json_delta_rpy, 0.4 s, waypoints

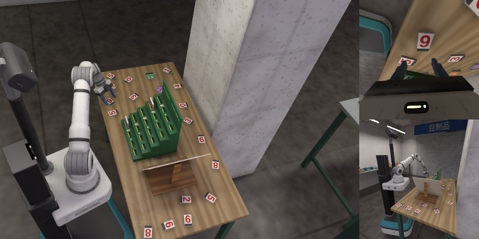R 440 470 59, 24 -42 -87, 91 42 5, 66. Base. Camera -121 -819 1572, 43 48 -77, 82 -56 11

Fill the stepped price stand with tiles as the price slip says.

{"arm": {"position": {"x": 5.0, "y": 42.7, "z": -16.0}, "rotation": {"roll": 3.0, "pitch": 4.6, "yaw": -11.2}}}
